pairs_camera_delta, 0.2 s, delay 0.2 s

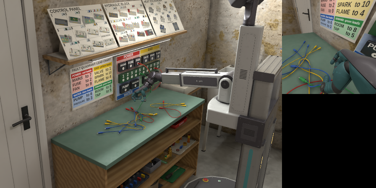R -19 63 2336, -3 99 -15, -100 -2 6, 20, tips 17 21 105, 17 75 105, 6 36 87, -8 32 78, -19 32 70. Base. Camera 1027, 2 -93 -37

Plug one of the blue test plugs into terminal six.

position x=-1 y=+8 z=-7 rotation rx=+0.0 ry=-0.9 rz=-0.4 grip=+1 thumb thumb_x=+0 thumb_y=+0 thumb_z=+0 index index_x=+0 index_y=+0 index_z=+0 middle middle_x=+0 middle_y=+0 middle_z=-1 ring ring_x=+0 ring_y=+0 ring_z=+0 little little_x=+0 little_y=+0 little_z=+1 | base forward=+0 left=+0 turn_left=+0.0
